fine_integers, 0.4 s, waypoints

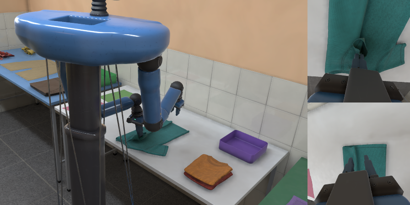R 559 -243 131, 42 9 -90, -31 -92 -24, 34. L 336 -92 50, 4 -13 -99, -38 -92 11, 3. Base. Camera -1140 -636 953, 87 28 -40, 32 -94 5
55921,-24274,13111,-28549,5386,-6035,3374,33632,-9164,4962,29610,-5788,966,295,0,0,0

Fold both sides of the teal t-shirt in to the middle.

55917,-24275,13109,-28442,5409,-6008,3374,32462,-10553,4972,28114,-9671,1528,434,-2,-6,0
